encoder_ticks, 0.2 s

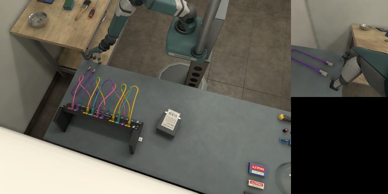R joints -27 51 100 -17 52, 624 329 875, 6 56 -83, 98 -20 -7, 43, tips 15 7 120, 15 86 120, 7 43 74. Torso joints 672. Base. Camera -18 934 2090, 16 -35 -93, -95 -30 -5
1740,2630,3186,1857,2636,43,15,7,120,15,86,120,7,43,74,672,0,0,2048

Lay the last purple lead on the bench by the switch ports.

1740,2636,3186,1847,2639,41,17,7,119,15,86,119,6,43,74,672,0,0,2048
